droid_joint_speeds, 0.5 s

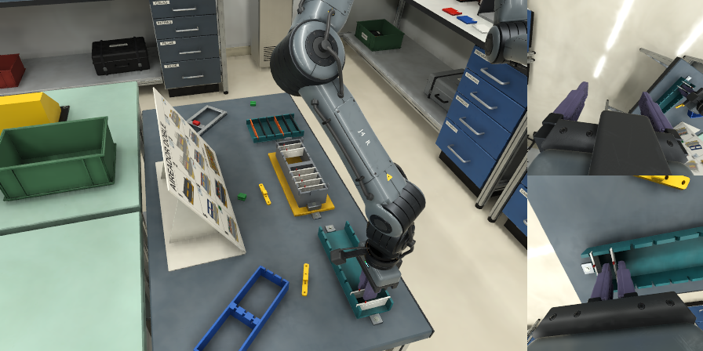R joints 42 53 -87 70 -46 -14 30, 386 -421 885, 0 0 -100, -95 32 0, 14. L joints 25 -10 -42 87 22 -114 21, 461 -53 1154, 0 0 -100, 0 -100 0, 94. Torso joints 697. Base. Camera 625 -867 1631, -61 42 -67, 55 83 1

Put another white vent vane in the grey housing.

[0.00, 0.00, 0.00, 0.00, 0.00, 0.00, 0.00, 1.00, 0.00, 0.00, 0.00, 0.00, 0.00, 0.00, 0.00, 0.00, 0.000, 0.000, 0.000, 0.000]
